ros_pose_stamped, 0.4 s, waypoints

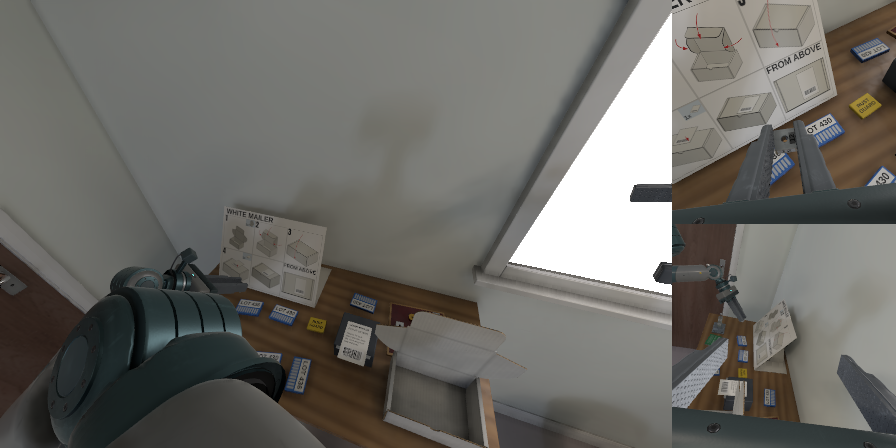R 542 -59 600, -18 93 -33, 95 25 19, 128. L 231 582 197, 71 4 -70, 6 -100 0, 23. Base. Camera 114 62 781, 56 55 -62, 70 -71 0
right_pose: {position: {x: 0.5422, y: -0.0593, z: 0.6004}, orientation: {x: -0.454, y: -0.677, z: -0.412, w: 0.407}}
right_gripper: {position: 0.1280}
left_pose: {position: {x: 0.2314, y: 0.5821, z: 0.1969}, orientation: {x: -0.921, y: -0.027, z: -0.388, w: 0.012}}
left_gripper: {position: 0.0234}
base: {forward: 0.0000, left: 0.0000, turn_left: 0.000}

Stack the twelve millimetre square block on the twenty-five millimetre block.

right_pose: {position: {x: 0.5426, y: -0.0601, z: 0.6001}, orientation: {x: -0.454, y: -0.677, z: -0.412, w: 0.408}}
left_pose: {position: {x: 0.0716, y: 0.6468, z: 0.1638}, orientation: {x: -0.897, y: -0.210, z: -0.379, w: 0.087}}
left_gripper: {position: 0.0000}
base: {forward: 0.0001, left: 0.0001, turn_left: 0.000}
